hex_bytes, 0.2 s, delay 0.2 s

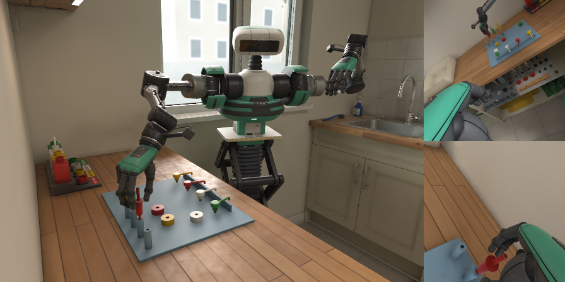R -182 328 651, -5 100 -9, -50 -10 -86, 39, tips 15 20 124, 24 74 125, 6 74 125, -10 40 66, -21 39 59. L 491 101 1143, 0 100 0, 75 0 66, 96, tips 15 12 123, 21 -106 124, 4 -106 125, -13 -107 122, -28 -104 102. Base. Camera 438, 0 26 97, 100 0 0

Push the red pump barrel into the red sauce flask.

8008008008008008009ED80081F8008007E08008007E0800800800800800800800800800800800800800000800800800800800800800800800800800800800800800800800800
